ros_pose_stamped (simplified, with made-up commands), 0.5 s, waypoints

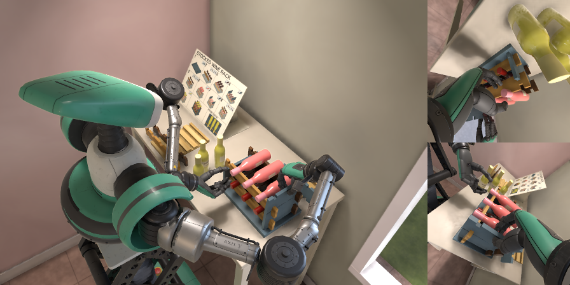R 474 -227 195, -2 0 -100, -2 100 0, 9, tips 15 35 123, 23 59 125, 7 59 124, -9 41 58, -20 38 54. L 361 -34 154, 99 -8 9, -8 22 97, 41, tips 15 -19 124, 23 -75 125, 6 -75 125, -10 -40 66, -22 -39 59. Base. Camera -125 -651 1093, 41 58 -70, 82 -57 1
right_pose: {position: {x: 0.4739, y: -0.2274, z: 0.1947}, orientation: {x: 0.010, y: -1.000, z: -0.001, w: 0.011}}
right_gripper: {position: 0.0091}
right_thumb: {thumb_x: 0.0153, thumb_y: 0.0353, thumb_z: 0.1234}
right_index: {index_x: 0.0228, index_y: 0.0595, index_z: 0.1246}
right_middle: {middle_x: 0.0067, middle_y: 0.0593, middle_z: 0.1243}
right_ring: {ring_x: -0.0095, ring_y: 0.0410, ring_z: 0.0582}
right_little: {little_x: -0.0205, little_y: 0.0382, little_z: 0.0541}
left_pose: {position: {x: 0.3608, y: -0.0342, z: 0.1541}, orientation: {x: 0.442, y: 0.507, z: 0.441, w: 0.594}}
left_gripper: {position: 0.0413}
left_thumb: {thumb_x: 0.0151, thumb_y: -0.0186, thumb_z: 0.1244}
left_index: {index_x: 0.0234, index_y: -0.0750, index_z: 0.1249}
left_middle: {middle_x: 0.0058, middle_y: -0.0749, middle_z: 0.1251}
left_ring: {ring_x: -0.0098, ring_y: -0.0400, ring_z: 0.0662}
left_little: {little_x: -0.0217, little_y: -0.0392, little_z: 0.0593}
base: {forward: 0.0000, left: 0.0000, turn_left: 0.000}

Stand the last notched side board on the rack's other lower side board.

right_pose: {position: {x: 0.4733, y: -0.2279, z: 0.1939}, orientation: {x: 0.010, y: -1.000, z: -0.002, w: 0.011}}
right_gripper: {position: 0.0239}
right_thumb: {thumb_x: 0.0153, thumb_y: 0.0278, thumb_z: 0.1239}
right_index: {index_x: 0.0227, index_y: 0.0666, index_z: 0.1245}
right_middle: {middle_x: 0.0068, middle_y: 0.0664, middle_z: 0.1243}
right_ring: {ring_x: -0.0095, ring_y: 0.0405, ring_z: 0.0621}
right_little: {little_x: -0.0210, little_y: 0.0381, little_z: 0.0560}
left_pose: {position: {x: 0.3609, y: -0.0344, z: 0.1544}, orientation: {x: 0.442, y: 0.507, z: 0.441, w: 0.594}}
left_gripper: {position: 0.0411}
left_thumb: {thumb_x: 0.0150, thumb_y: -0.0187, thumb_z: 0.1244}
left_index: {index_x: 0.0234, index_y: -0.0753, index_z: 0.1252}
left_middle: {middle_x: 0.0060, middle_y: -0.0751, middle_z: 0.1251}
left_ring: {ring_x: -0.0098, ring_y: -0.0400, ring_z: 0.0663}
left_little: {little_x: -0.0212, little_y: -0.0392, little_z: 0.0590}
base: {forward: 0.0000, left: 0.0001, turn_left: 0.000}
